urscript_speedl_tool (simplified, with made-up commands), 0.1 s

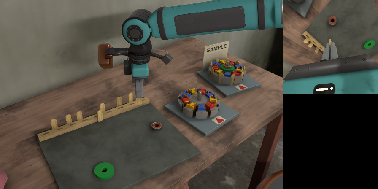R -7 568 822, -1 100 0, 6 0 -100, 3. Camera 710, 0 57 82, 100 0 0

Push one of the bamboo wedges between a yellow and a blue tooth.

speedl(in_tool([0.226, -0.037, 0.029, -0.01, -0.01, 0.36]), a=5)
rq_move(255)
